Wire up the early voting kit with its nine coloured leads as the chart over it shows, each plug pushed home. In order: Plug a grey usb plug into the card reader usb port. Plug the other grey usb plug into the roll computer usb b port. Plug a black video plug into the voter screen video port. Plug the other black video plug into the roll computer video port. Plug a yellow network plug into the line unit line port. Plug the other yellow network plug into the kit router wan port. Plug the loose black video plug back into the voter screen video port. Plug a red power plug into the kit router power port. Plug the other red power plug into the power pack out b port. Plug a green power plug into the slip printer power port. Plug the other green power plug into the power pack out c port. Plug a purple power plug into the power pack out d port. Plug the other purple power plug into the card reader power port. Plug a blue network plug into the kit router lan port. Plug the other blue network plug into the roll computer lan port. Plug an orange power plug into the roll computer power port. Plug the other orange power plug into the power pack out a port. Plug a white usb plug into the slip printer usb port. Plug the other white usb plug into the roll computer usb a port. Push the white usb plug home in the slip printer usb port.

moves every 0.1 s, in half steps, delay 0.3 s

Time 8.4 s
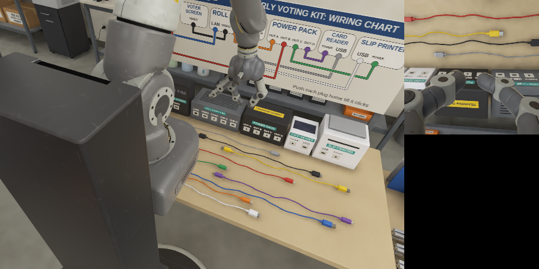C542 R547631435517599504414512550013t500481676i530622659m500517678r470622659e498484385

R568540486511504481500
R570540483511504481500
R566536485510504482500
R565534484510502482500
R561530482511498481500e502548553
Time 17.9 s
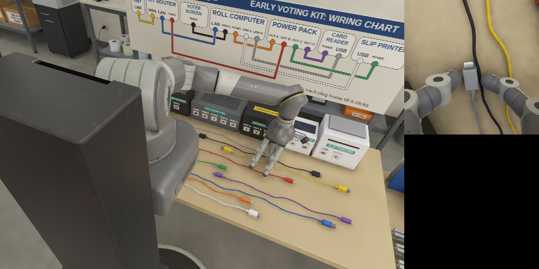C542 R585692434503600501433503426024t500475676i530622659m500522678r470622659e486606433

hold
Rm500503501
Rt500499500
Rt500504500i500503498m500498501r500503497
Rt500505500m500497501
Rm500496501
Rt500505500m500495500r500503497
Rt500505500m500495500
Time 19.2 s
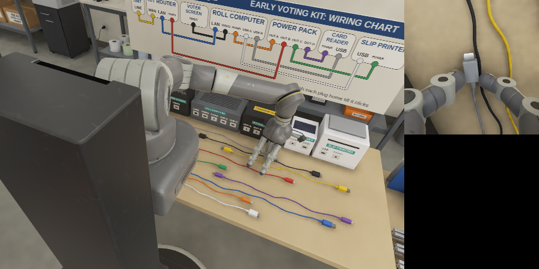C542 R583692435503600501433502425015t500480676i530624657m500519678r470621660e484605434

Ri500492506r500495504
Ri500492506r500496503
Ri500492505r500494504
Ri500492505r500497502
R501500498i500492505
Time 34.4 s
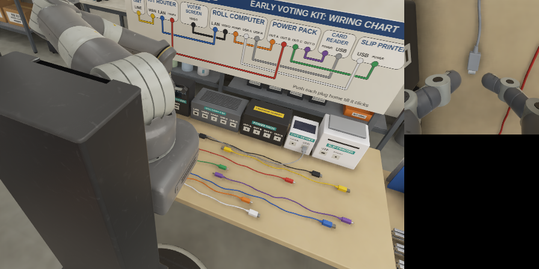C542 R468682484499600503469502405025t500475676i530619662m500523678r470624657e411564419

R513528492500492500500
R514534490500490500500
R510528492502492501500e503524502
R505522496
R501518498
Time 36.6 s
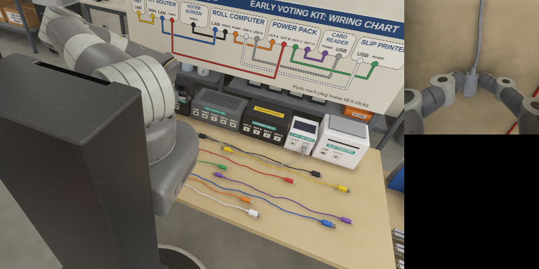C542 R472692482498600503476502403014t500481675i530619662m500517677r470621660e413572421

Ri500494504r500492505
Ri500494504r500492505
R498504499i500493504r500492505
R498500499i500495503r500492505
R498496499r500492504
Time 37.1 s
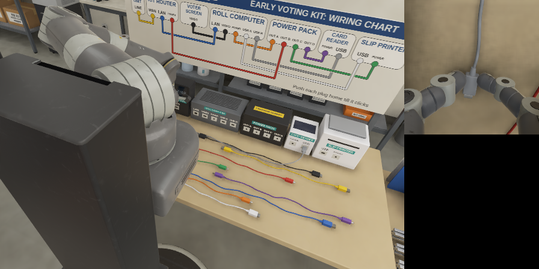C542 R472692482498600503476503403013t500481675i530608670m500517677r470608670e413572421

R500484500i500497501
R504472498
R515460493i500497501r500496502
R526450487i500496502
R539444478500504500500e505470503
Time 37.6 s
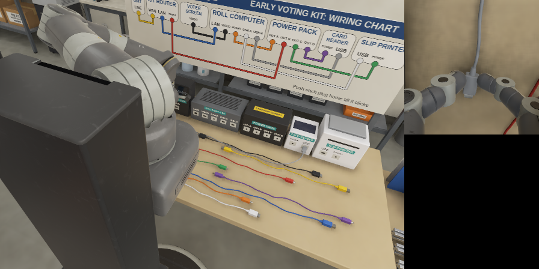C542 R472690482498600503476502403013t500481675i530601674m500517677r470598675e413571421

R548450473500510500500i500496502
R555466470499524502500
R560484466499540502500
R565494465502550501500
R564498464502554501500e531492519
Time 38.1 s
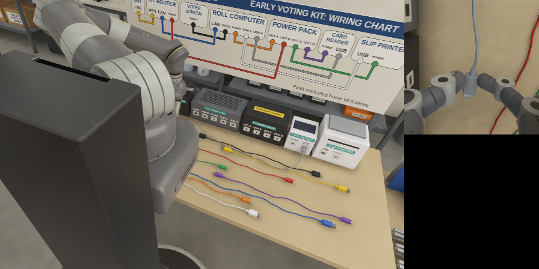C542 R481677477498600503470503405013t500481675i530596676m500517677r470595677e413562421

R564498464501554503500e531496519
R563498466502554501500e537490521
R563498466500554500500e541484521
R564500464500554500500e540492520
R564500464503554499500e542494520
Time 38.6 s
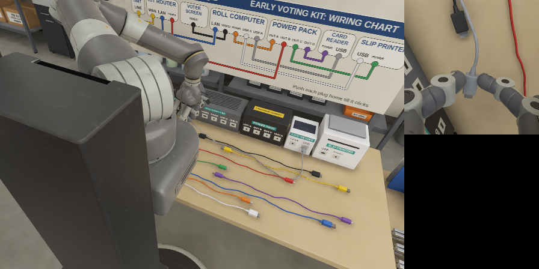C542 R499675467498600506428502431013t500481675i530596676m500517677r470595677e422558426

R564498464503554499500e541494518
R565498462503554499500
R564500464501552498500
R563500466501554498500
R563500468501552498500e547500516
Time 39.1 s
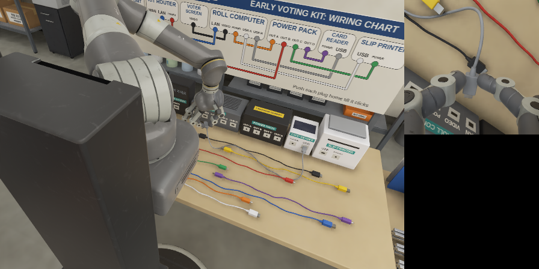C542 R517675457501600508403503477013t500481675i530596676m500517677r470595677e433555432

R556508483503542499500e546508515
R546518500501532498500e540516513
R535530524499518497500e531526512
R525536541e526536511
R520532545500500500500e523534509
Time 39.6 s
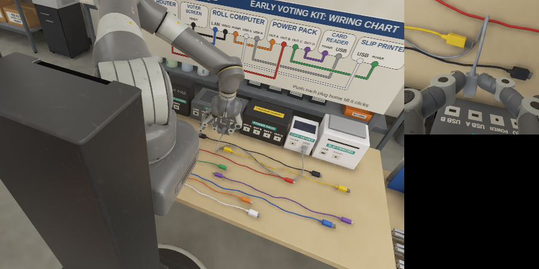C542 R534677450505600508403503523013t500481675i530596676m500517677r470595677e446554437

R519522540
R516512530
R508504520503500499500
R503500509
R501500503
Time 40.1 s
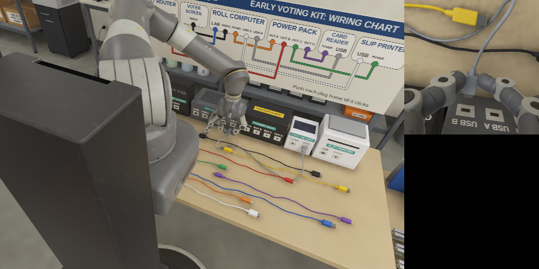C542 R540684460506600507404503529013t500481675i530596676m500517677r470595677e454562440

hold
hold
R501500503
R501500506
R503500509
R504500512
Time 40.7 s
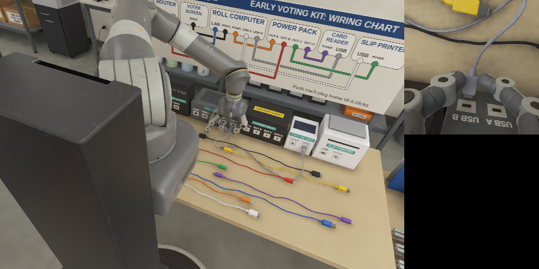C542 R541685462506599508404503529013t500481675i530596676m500517677r470595677e456562440

R505500511
R505500511
R505500511
R506500509
R505498506
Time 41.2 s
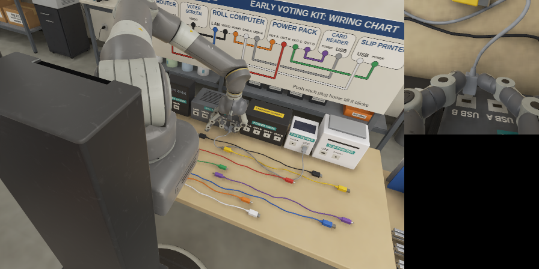C542 R542685465506599508404503529013t500481675i530596676m500517677r470595677e457563440

R504498508
hold
hold
R501500506501498498500t500513495m500481492r500501499
R502500508t500520492i500501499m500471486r500502499
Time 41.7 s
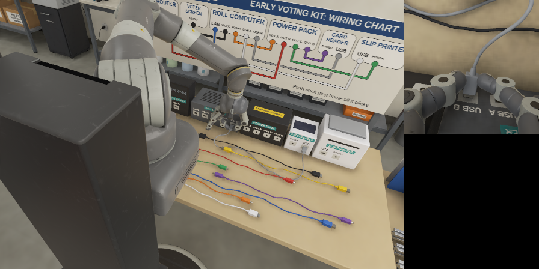C542 R543685467506600508404503529012t500481675i530596676m500517677r470595677e458563440

R504500512500498500500t500521491i500500499m500469485r500501499
R506500516500496500500m500468484
R506500519i500499500r500499500
R505500521503496499500
R504502522503496499500
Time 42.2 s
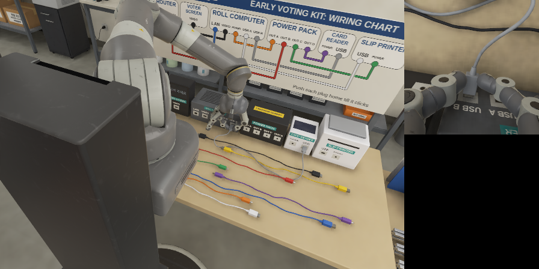C542 R543685467506600508404504528012t500482675i530596676m500517677r470596676e458563440

R504502519
R503502517503498499500
hold
hold
R500500510
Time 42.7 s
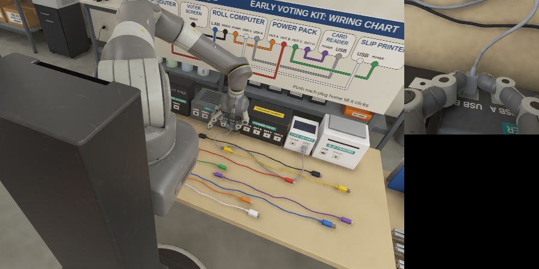C542 R544684468506600507403504525011t500482675i530595676m500517677r470595676e459564440

R501500503500498500500t500516493m500476489
R499500502t500505498m500491497
Rt500499500m500501500
R501502503500500500500t500498500m500502500
Rt500497500m500503500
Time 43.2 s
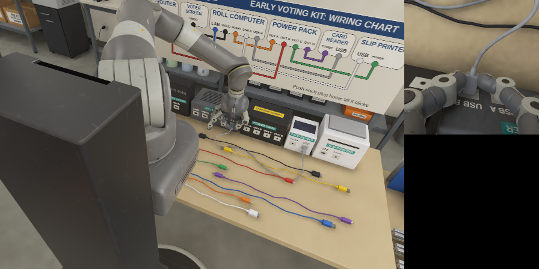C542 R544684468506600507403504524012t500482675i530595676m500517677r470595676e459563440

Rm500502500
R500500500t500497500i500502499m500502500r500502499
Rm500501500
hold
Rt500498500i500513494r500513493
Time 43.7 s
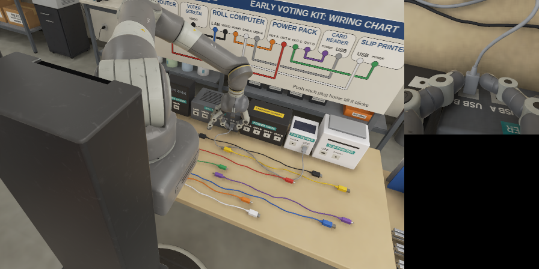C542 R544684468506600507403504524019t500479675i530595676m500520677r470595676e459564441

Ri500516492m500501500r500514493
Ri500513493r500513493
Ri500509494r500510494
Ri500510493r500511492
Rt500499500i500510492r500511492
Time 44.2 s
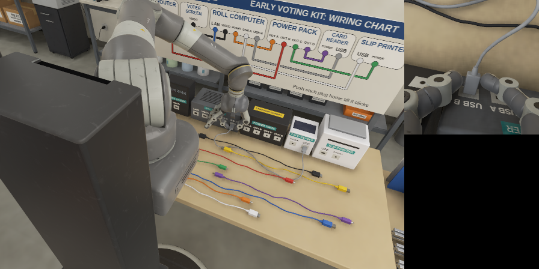C542 R544684468506600507403504524022t500476675i530608669m500522677r470607670e459563440

R498492496i500509493r500509493e491500499
R496484492t500498501m500502501r500506495
R491472484i500505496
R487464476500496500500t500498500r500502498
R482468478500480500500t500499500i500502498
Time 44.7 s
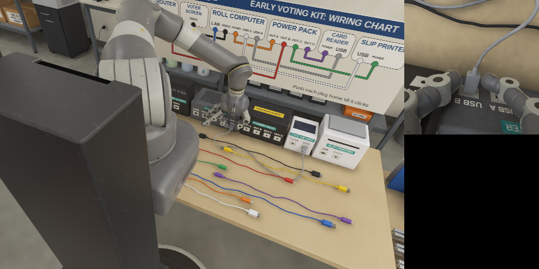C542 R543683468506600507403504524024t500475676i530621660m500522678r470622659e458563440

R476478481497464501500i500502498m500501500r500501499
R473490486497450501500e475498495
R470500491497440501500i500503497e476508496
R469504496496438502500e482514497
R470502501496436502500
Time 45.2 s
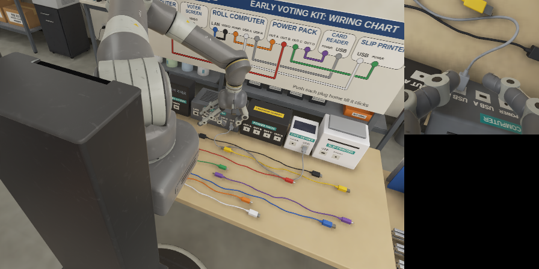C542 R539676463504600508400504504027t500473676i530622659m500524678r470624657e453557439

R473502501497436501500
R471504500498436499500i500504496
R470504498498436499500e473520493
R471502500498436499500
R470502501498438499500
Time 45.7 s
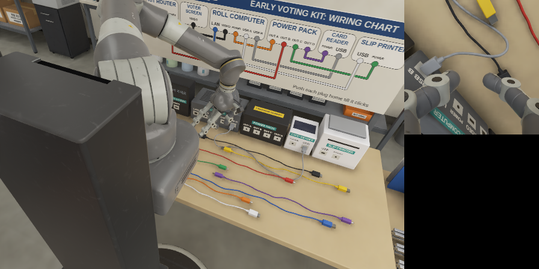C542 R529676462499600506420503440028t500473676i530622659m500524678r470624657e445560437

R468504500497440498500
R457512499498450499500
R446518501500464500500e452516481
R449520504500482500500e456516482
R461518504500494500500
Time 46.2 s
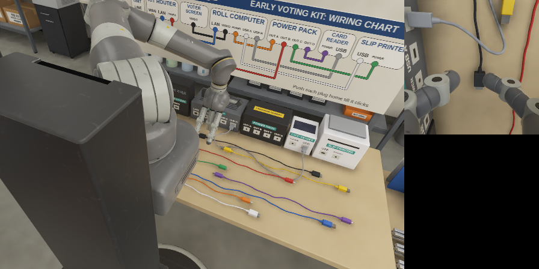C542 R521677462499600503463502407028t500473676i530622659m500524678r470624657e438564435

R481512504500500500500
R494504501
hold
hold
R504508498500498500500
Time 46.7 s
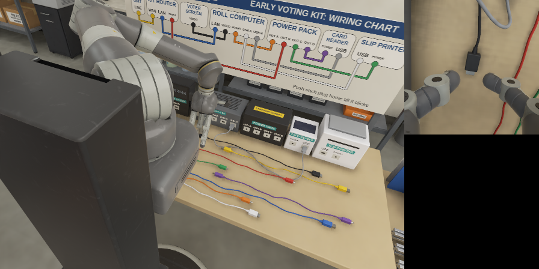C542 R511682462499600503475502403028t500473676i530622659m500524678r470624657e429567431

R509518497500496500500
R513528495500494500500
R515534493500494500500
R511530495
R507522497
R501516498
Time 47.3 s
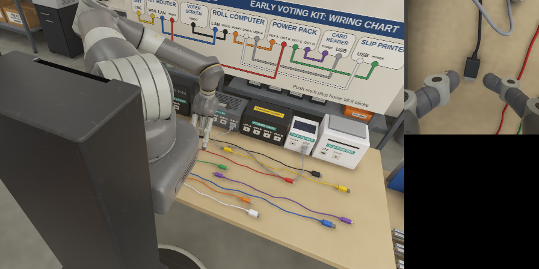C542 R513685462498600502477502403028t500473676i530622659m500524678r470624657e431570432

R498516499
R500512500
R503508499
hold
Rt500504500i500503498m500497501
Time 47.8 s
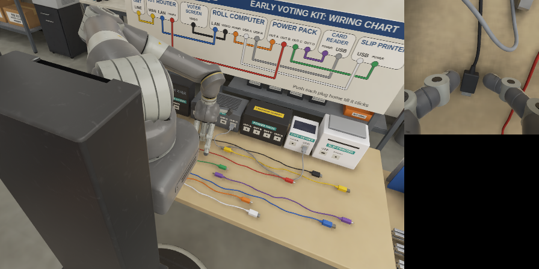C542 R514692461498600502479502402028t500473676i530622659m500524678r470624657e433574433

Rt500505500m500496501
Rt500505500
Rt500505500m500495500
Rt500505500m500495500
Rt500505500m500495500
